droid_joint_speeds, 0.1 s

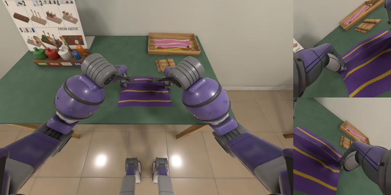R joints 51 23 -35 128 8 -103 44, 463 -97 55, 2 1 -100, 100 -4 2, 0, tips 14 37 125, 19 50 125, 5 51 127, -12 47 122. L joints 52 27 -33 129 15 -100 41, 469 108 60, 2 0 -100, -100 4 -2, 0, tips 16 -40 125, 19 -53 126, 5 -49 126, -13 -47 122. Torso joints 408. Base. Head 0 60. Camera 161 0 451, 50 0 -87, 0 -100 0

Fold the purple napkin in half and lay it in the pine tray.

[0.00, 0.02, -0.01, 0.11, -0.08, 0.01, 0.02, 1.00, 0.000, 0.000, 0.000, 0.000, 0.000, 0.000, 0.000, 0.000, 0.000, 0.000, 0.000, 0.000, 0.09, -0.03, 0.04, 0.05, 0.06, -0.13, -0.01, 1.00, 0.000, 0.000, 0.000, 0.000, 0.000, 0.000, 0.000, 0.000, 0.000, 0.000, 0.000, 0.000, 0.000, 0.000, 0.000, 0.00, 0.00, 0.00]
